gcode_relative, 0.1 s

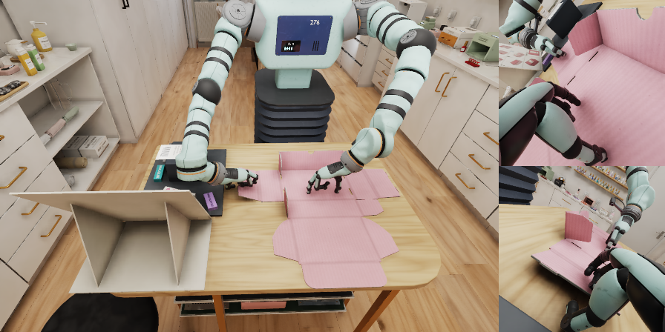R 503 -220 7, -31 20 -93, -1 98 21, 28, tips 13 11 91, 13 68 91, 6 36 62. L 534 21 13, 0 1 -100, -4 100 1, 48, tips 10 0 104, 12 -84 103, 5 -37 62. Base. Camera 1079 -215 565, -77 2 -64, 3 100 0

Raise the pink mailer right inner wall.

T1 G91 G1 X0.7 Y1.5 Z0.1 A0.2 B-0.5 C0.0 S28.3
T2 G91 G1 X0.0 Y0.0 Z0.0 A0.0 B0.0 C0.0 S32.0
